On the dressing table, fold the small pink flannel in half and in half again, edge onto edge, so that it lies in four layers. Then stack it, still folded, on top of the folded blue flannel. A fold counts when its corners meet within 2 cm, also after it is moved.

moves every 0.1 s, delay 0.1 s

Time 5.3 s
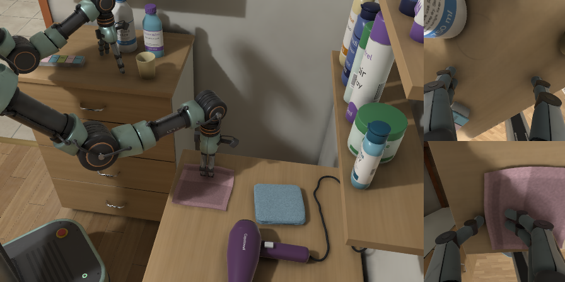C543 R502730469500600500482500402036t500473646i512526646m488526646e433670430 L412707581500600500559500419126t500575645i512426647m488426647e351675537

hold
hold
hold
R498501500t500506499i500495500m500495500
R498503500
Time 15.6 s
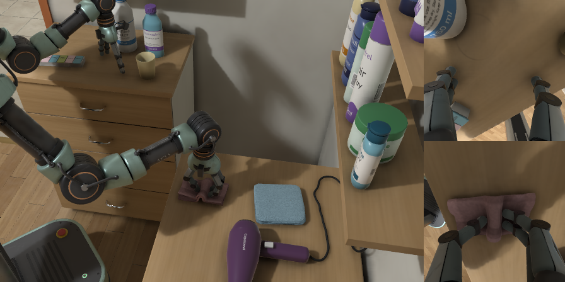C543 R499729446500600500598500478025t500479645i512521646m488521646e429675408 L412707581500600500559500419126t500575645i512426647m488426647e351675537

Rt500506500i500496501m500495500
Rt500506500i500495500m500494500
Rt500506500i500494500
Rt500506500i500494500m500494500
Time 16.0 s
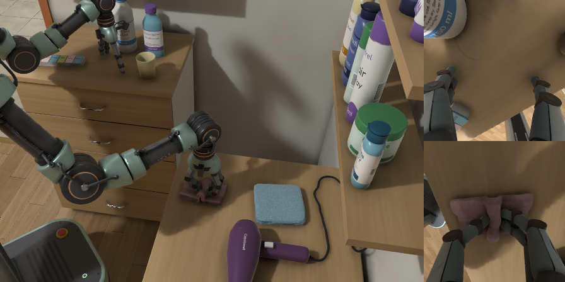C543 R499729446500600500598500478015t500484646i512517647m488516647e429675408 L412707581500600500559500419126t500575645i512426647m488426647e351675537

Rt500507500i500494500m500494500
Rt500501499i500494499m500494499
Ri500493499m500493499
Ri500493499m500493499
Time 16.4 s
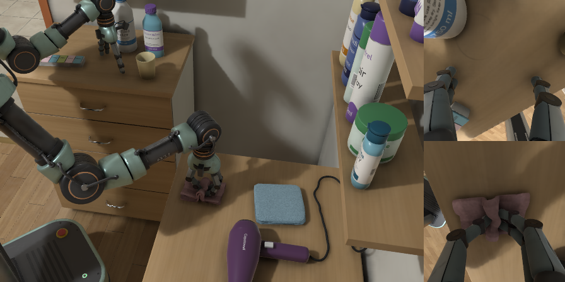C543 R499729446500600500598500478010t500486647i512513647m488513647e429675408 L412707581500600500559500419126t500575645i512426647m488426647e351675537

hold
Ri500494499m500493499
Rt500507498i500496498m500496498
Rt500512496i500492497m500492497
Rt500516493i500490495m500489495
hold
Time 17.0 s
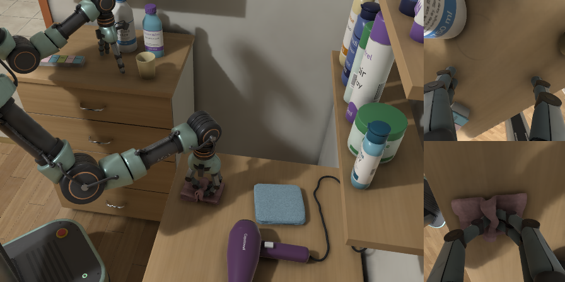C543 R499729446500600500598500478007t500485646i512509646m488509647e429675408 L412707581500600500559500419126t500575645i512426647m488426647e351675537

hold
Rm500490496
R498495500500500498500t500514494
R499483500499500494500
R499476500497500486500
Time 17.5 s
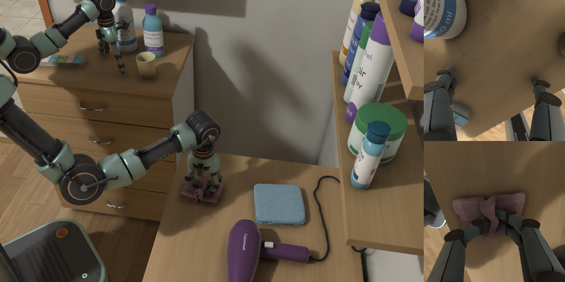C543 R499727446504600499598496478006t500486646i512508646m488508647e428675406 L412708581500600500559500419126t500575645i512426647m488426647e351675537

R498476500494500476500
R498479500492500469500
R500482500492500467500
R503485499493500467500
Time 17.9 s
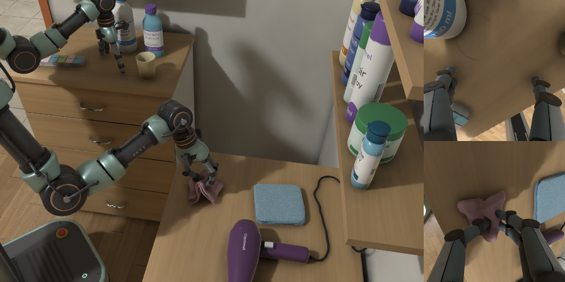C543 R500718446538592491590461480005t500486645i512509646m488509647e418680404 L412707581500600500559500419126t500575645i512426647m488426647e351675537

R506489498493500469500
R502497499494501476500
R491507502
R482514504499500496500
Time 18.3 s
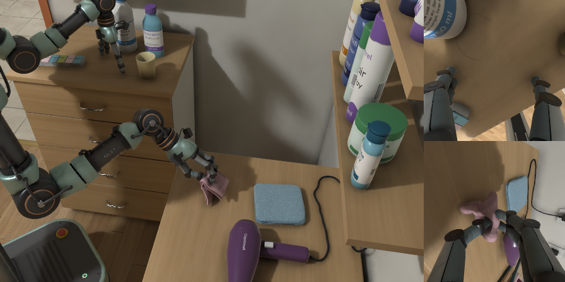C543 R501715445569570484569429484005t500487645i512509646m488509647e400686406 L412707581500600500559500419126t500575645i512426647m488426647e351675537

R479517504
R478517505
R477517505
R477516505
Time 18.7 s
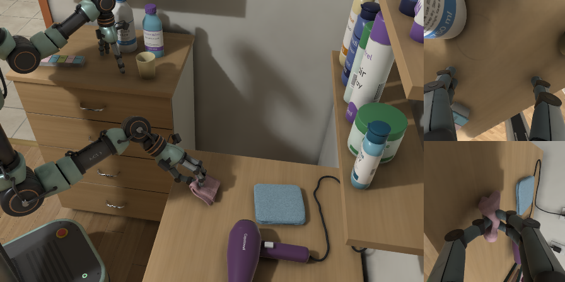C543 R493722447570569484568428485005t500487645i512509646m488509647e389687409 L412707581500600500559500419126t500575645i512426647m488426647e351675537

R478514505
R484510504
R491505502
hold
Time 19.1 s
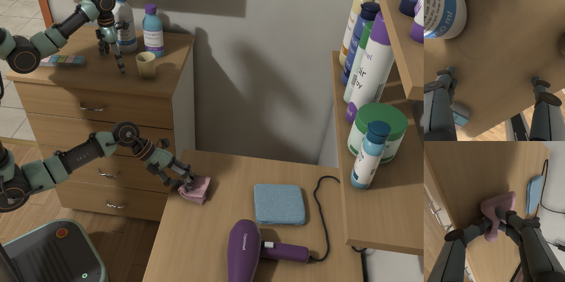C543 R485728449570569484568428485005t500487645i512509646m488509647e379688412 L412707581500600500559500419126t500575645i512426647m488426647e351675537

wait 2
R499498500t500510496i500493497m500492496
R499497500t500499499i500503499m500503498
R499496500t500487500i500515500m500515499
R499496500t500483501i500519501m500519500
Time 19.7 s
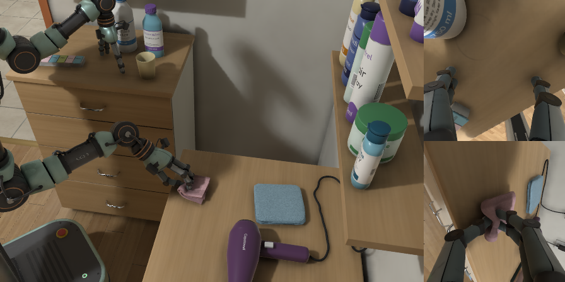C543 R485727449570569484568428485006t500487645i512510646m488510647e379688412 L412707581500600500559500419126t500575645i512426647m488426647e351675537

R499496500t500483501i500518500m500519500
R498495500500500501500t500491500i500510500m500510500
R495491501502500506500t500497500i500504500m500503500
R491487502503500512500t500499500
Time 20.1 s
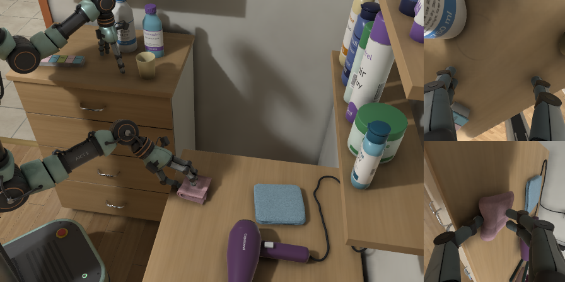C543 R485726449570570484568428485042t500470645i512529646m488529647e379688412 L412707581500600500559500419126t500575645i512426647m488426647e351675537

R492485502504500518500t500501500
R495484501505500522500i500499500
R500483501506500524500
R503485500505500523500
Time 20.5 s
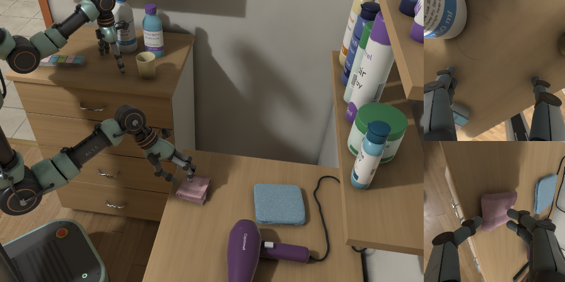C543 R482720450551585489583448481043t500470645i512530647m488529647e390687409 L412707581500600500559500419126t500575645i512426647m488426647e351675537

R507486498504500521500
R508488497504500517500
R505493498503500510500
hold
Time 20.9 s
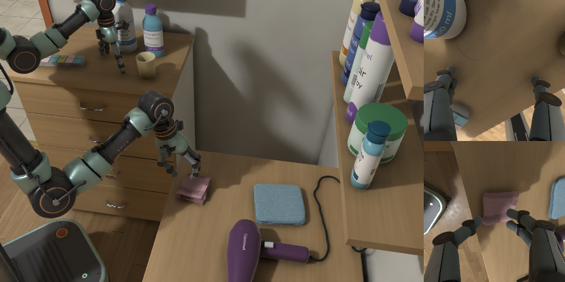C543 R485715449522598495595478479042t500470645i512529647m488529647e414681403 L412707581500600500559500419126t500575645i512426647m488426647e351675537

hold
R499500500
hold
hold
